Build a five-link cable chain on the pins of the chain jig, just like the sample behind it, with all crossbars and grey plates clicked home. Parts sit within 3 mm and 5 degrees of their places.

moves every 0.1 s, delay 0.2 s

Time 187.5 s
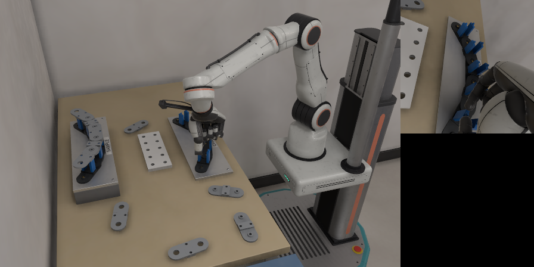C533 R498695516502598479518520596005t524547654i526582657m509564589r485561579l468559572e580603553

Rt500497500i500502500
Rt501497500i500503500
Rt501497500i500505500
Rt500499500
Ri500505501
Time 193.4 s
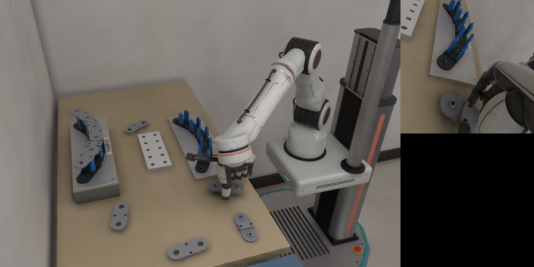C533 R519705480501600500516500599022t524537654i524597656m509563590r486559580l469559573e576614528

R495474519500497500500
R494478522500486500500
R494484522500475500500
R495487523500470500500
R494488526501469501500
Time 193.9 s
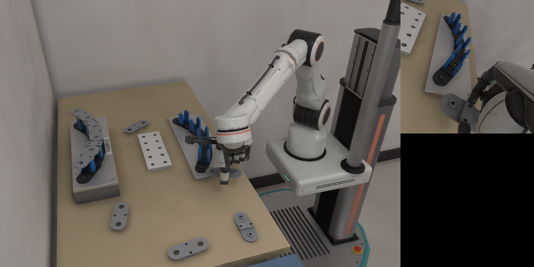C533 R517695487501600499507501600022t523537654i524597656m509564589r486560580l469559573e579609536

R492488529501468501500
R491489531500468501500
R491489533500469501500
R491489535500469501500
R491490534500469501500
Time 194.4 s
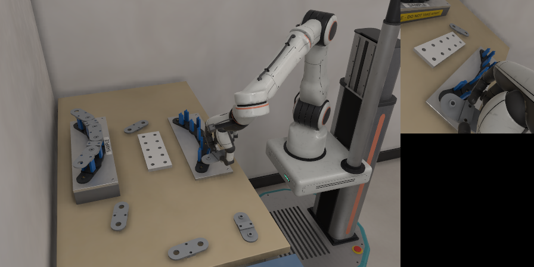C533 R512689501502600499450502587022t523537654i524597656m509564589r486560580l469559573e594600556

R491491534500469501500
R492493531500469502500
R493495528500469502500
R494498524500471501500
R494500522499472501500
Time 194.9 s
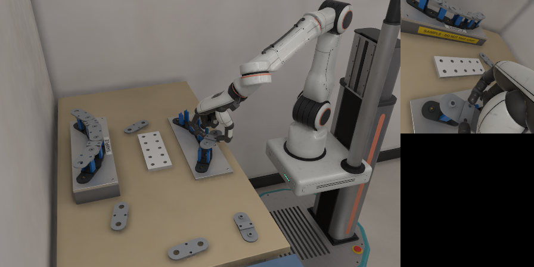C533 R507684519502600499409502542022t523537654i524597656m509564589r486560580l469559573e614599578

R494506522499480502500
R494511522499490502500
R495515517499496501500
R498516509500499501500
R500511503
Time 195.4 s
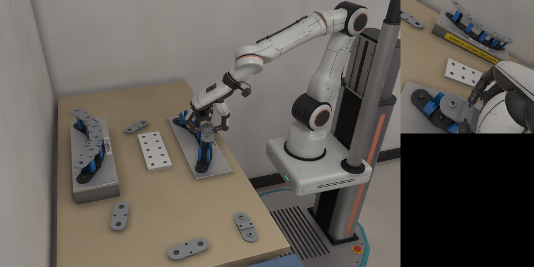C533 R504686531502600499400502501022t523537654i524597656m509564589r486560580l469559573e627602581

hold
hold
hold
hold
R500500500
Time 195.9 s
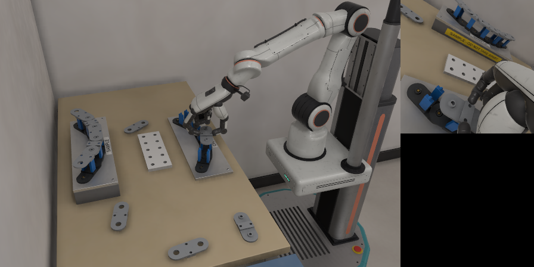C533 R503691534501600499400501500022t523537654i524597656m509564589r486560580l469559573e627602580

R499501500
hold
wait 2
R501502500
R501504500499501500500
R500505500
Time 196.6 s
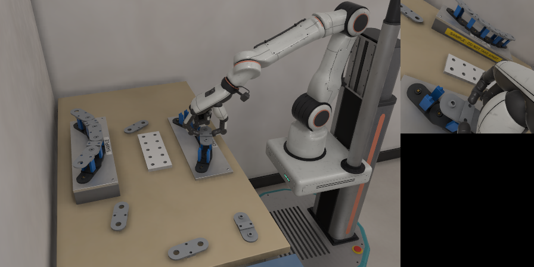C533 R503691534501600499400501500022t523537654i524597656m509564589r486560580l469559573e627602580

R500505500
hold
hold
hold
R500502501t502508498i501492498r500501500
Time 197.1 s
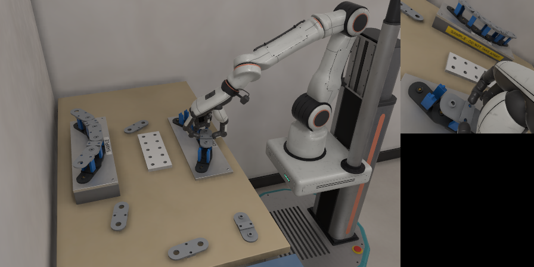C533 R503693533501600499400501501022t523537654i524597656m509564589r486560580l469559573e626601580

R501505501t502515495i502486495m500500502r500500501l501500501
R501507501t503522492i504479492m500500501
R501508501i503479492
R502510501m500500499r500501499l500500499
R502512501
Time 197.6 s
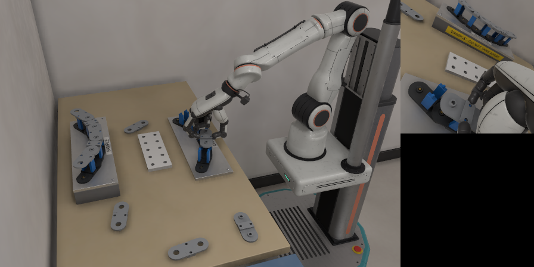C533 R503694533500600498400500501022t524538654i525597655m509564591r486560581l469559573e626601580

R502514501i504479492m500500499
R503516501
hold
hold
R502509501
